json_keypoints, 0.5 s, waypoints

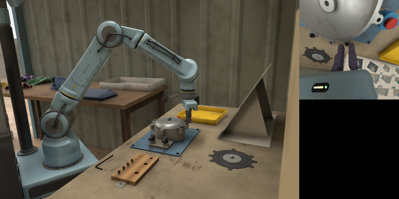R 515 -271 83, 0 -1 -100, 49 87 -1, 12. Base. Camera -103 -985 405, 51 83 -24, 85 -53 -4
{"arm": {"points": [515.9, -269.3, 203.0, 507.5, -284.6, 83.2, 523.3, -256.7, 82.8]}, "base": [0.0, 0.0, 0.000]}

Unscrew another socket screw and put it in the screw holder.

{"arm": {"points": [518.3, -249.9, 203.4, 510.4, -264.8, 83.5, 526.1, -236.8, 83.3]}, "base": [-0.1, -0.2, -0.002]}
